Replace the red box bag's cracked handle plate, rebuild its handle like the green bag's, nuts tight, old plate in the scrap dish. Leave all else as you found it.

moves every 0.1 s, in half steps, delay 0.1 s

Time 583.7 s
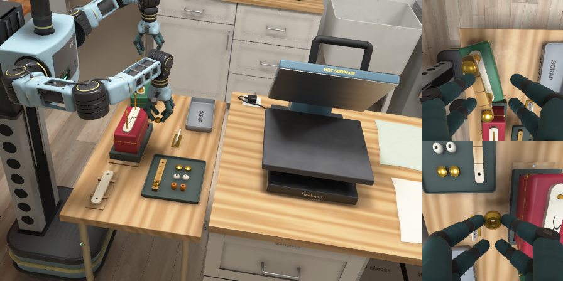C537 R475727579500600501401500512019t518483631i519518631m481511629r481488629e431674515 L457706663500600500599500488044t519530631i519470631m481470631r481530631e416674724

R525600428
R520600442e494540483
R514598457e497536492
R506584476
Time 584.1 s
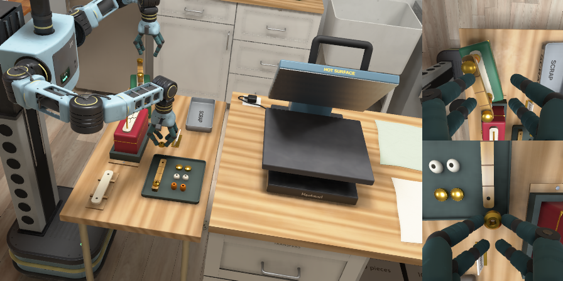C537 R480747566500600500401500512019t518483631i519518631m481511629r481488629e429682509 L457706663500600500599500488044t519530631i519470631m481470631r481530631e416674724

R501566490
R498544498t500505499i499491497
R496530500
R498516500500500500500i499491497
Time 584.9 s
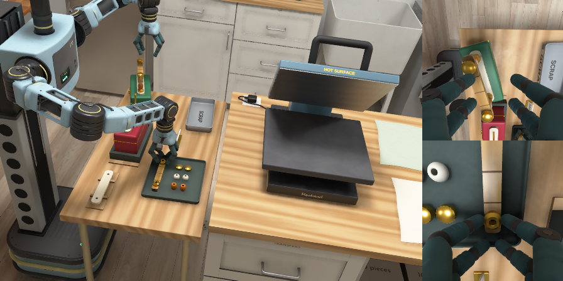C537 R481762563500600500401500512019t518483631i519518631m481511629r481488629e429688510 L457706663500600500599500488044t519530631i519470631m481470631r481530631e416674724

Ri498491497
Rt500503499i499495499
Rt500501500i500501500
Rt500498500i500502500m500502500r500498500
Rt500495500i500504500m500505500r500495500
Rt500492500i500506500m500510501r500491501
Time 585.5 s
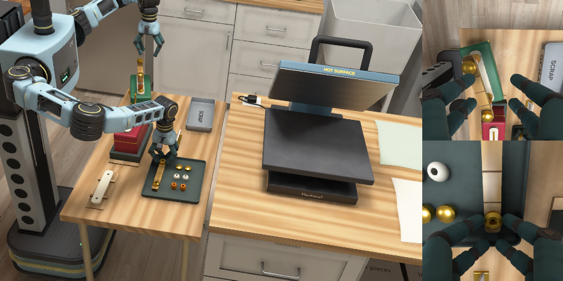C537 R481762563500600500401500512022t518482631i519520631m481511629r481488629e429688510 L457706663500600500599500488044t519530631i519470631m481470631r481530631e416674724

Rt500494500m500510502r500490502
Rt500497500i500503500m500509502r500492502
hold
R498492498r500497501 L497498494
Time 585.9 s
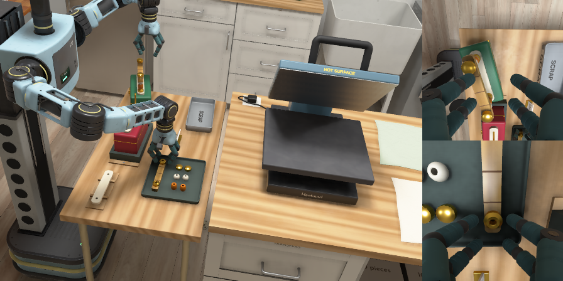C537 R481762563500600500401500512034t518475631i519525631m481522631r481478631e429688510 L457706663500600500599500488044t519530631i519470631m481470631r481530631e416674724

R498482498 L495498486
R496462496m500501500r500498500 L493498467
R495438493m500501500 L491500445
R484426480 L489500421
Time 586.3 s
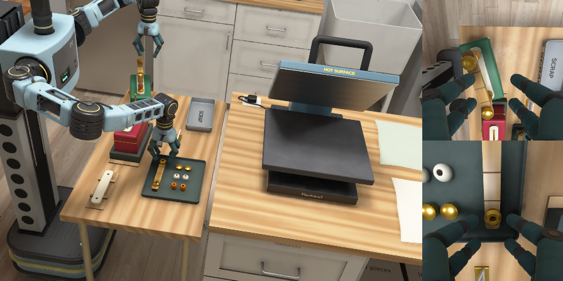C537 R481759563500600500401500512034t518475631i519525631m481524631r481476631e429686509 L456706661500600500599500488044t519530631i519470631m481470631r481530631e418674723

R468430459 L489500399
R450442433 L487500384
R436450412 L485502376e576466419
R423460400 L484506376
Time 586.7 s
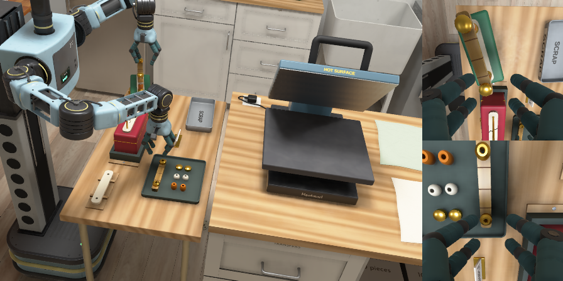C537 R475746555501600500401501512034t518475631i519525631m481525631r481475631e423681502 L455706643500600500599500488044t519530631i519470631m481470631r481530631e429670715

R413468399 L484508376
R405482403500502502500t500495500i500505500m500505500r500495500 L483508378
R398498410 L483510378498502500500
R391514419 L485512378
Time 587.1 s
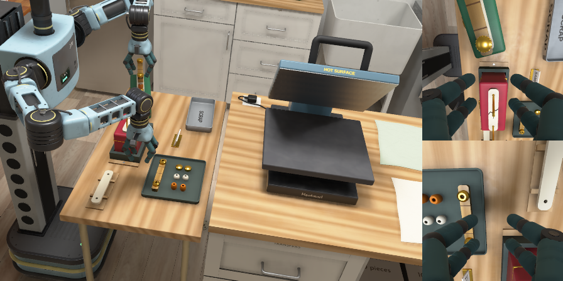C537 R461741538501600500401501512038t518472631i519527631m481527631r481473631e406680488 L452708621500600501599500488044t519530631i519470631m481470631r481530631e441664698

R386528427 L485514380
R389534437 L487514386
R399536446m500501500 L487512400
R417532460 L489508421
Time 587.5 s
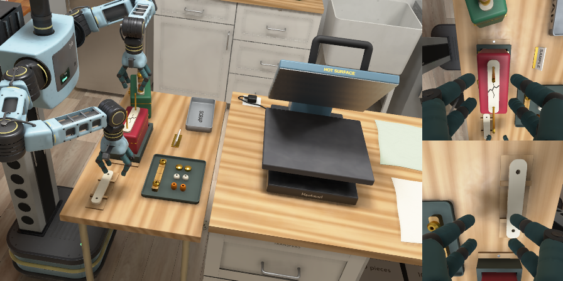C537 R442746525501600500401501513044t518470631i519530631m481529631r481470631e384683479 L450710600499600501599501487044t519530631i519470631m481470631r481530631e448662679

R440524472 L493506447
R463512486 L497504470
hold
R492502499
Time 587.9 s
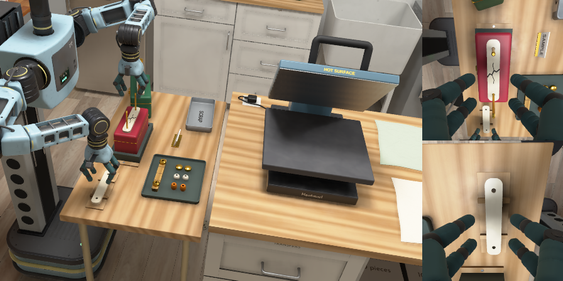C537 R432750520500600500401500513044t518470631i519530631m481530631r481470631e370686478 L449711591500600500599500487044t519530631i519470631m481470631r481530631e450662668

hold
R498500502500502500500
R498498502
hold
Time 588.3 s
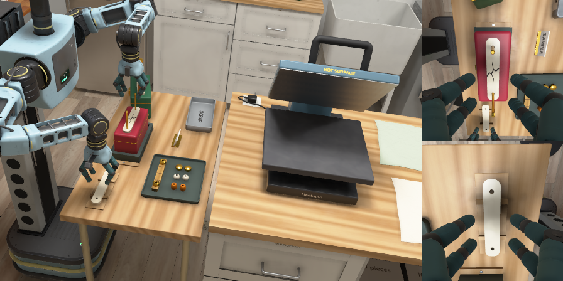C537 R432750520500600500401500513044t518470631i519530631m481530631r481470631e369686478 L449711590500600500599500487044t519530631i519470631m481470631r481530631e450662667

hold
hold
L500498504
R500498504 L499498506
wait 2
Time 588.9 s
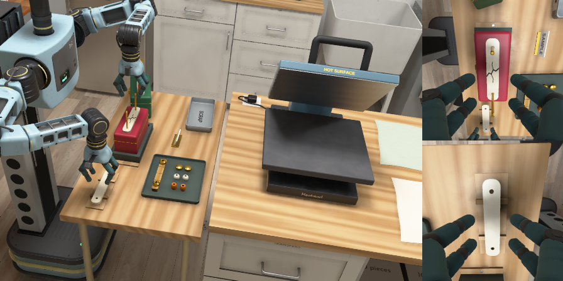C537 R432750520500600500401500514044t518470631i519530631m481530631r481470631e369686478 L449711591500600500599500487044t519530631i519470631m481470631r481530631e450662667

L498500504
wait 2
L498506498
L497516494
L495532486500498500500
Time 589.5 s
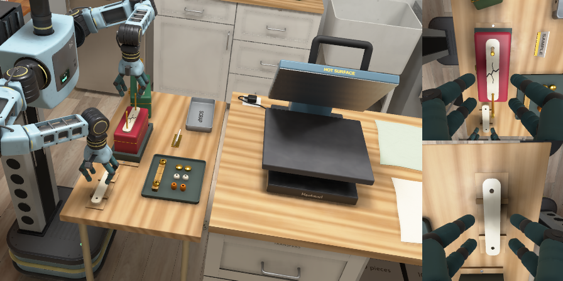C537 R432750520500600500401500514044t518470631i519530631m481530631r481470631e369686478 L449711591500600500599500487044t519530631i519470631m481470631r481530631e450662668

R498502502 L496548482e504510478
R499508506 L497564486e507520485
R499518508 L497576494500498498500
R501532514500498500500 L498578500
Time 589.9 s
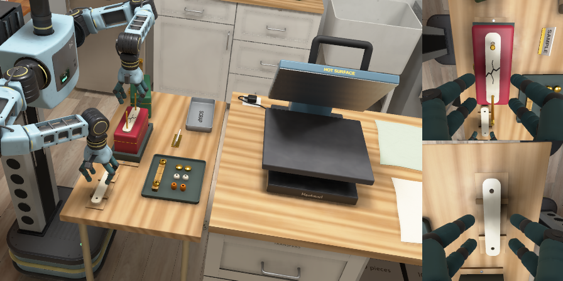C537 R432750520500600500401500514044t518470631i519530631m481530631r481470631e369686478 L449719588500600500599500488044t519530631i519470631m481470631r481530631e451664664

R500542516 L498576504
R500548516 L498564504
R499546512 L498548502
R499538508 L498534502
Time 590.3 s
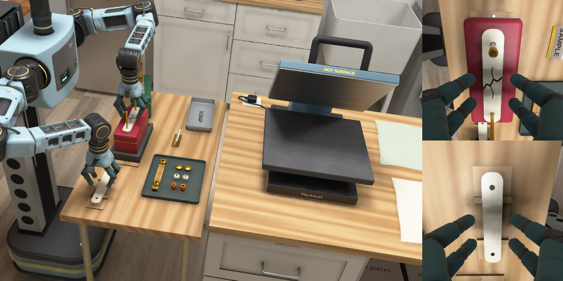C537 R433757522500600500401500513044t518470631i519530631m481530631r481470631e373686478 L449732588500600501599500488044t519530631i519470631m481470631r481530631e452669664

R498528504 L498524502
R498516502 L498514502
hold
hold
